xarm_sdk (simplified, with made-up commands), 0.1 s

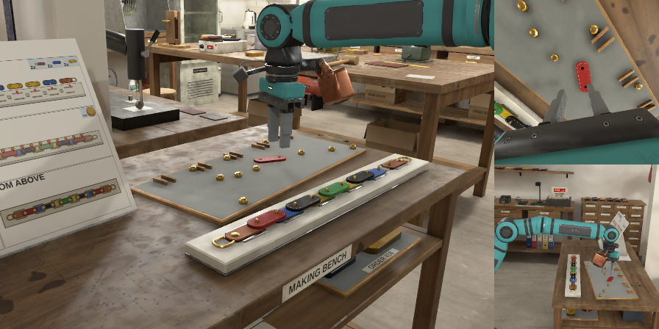R 846 -219 62, 0 0 -100, 75 -66 0, 40. Camera 512 704 333, 38 -87 -32, -91 -41 2
arm.set_servo_cartesian([845.7, -218.8, 61.9, -179.9, 0.1, 48.6])
arm.set_gripper_position(310)

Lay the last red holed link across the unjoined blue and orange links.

arm.set_servo_cartesian([865.2, -225.3, 49.1, -180.1, 0.1, 46.2])
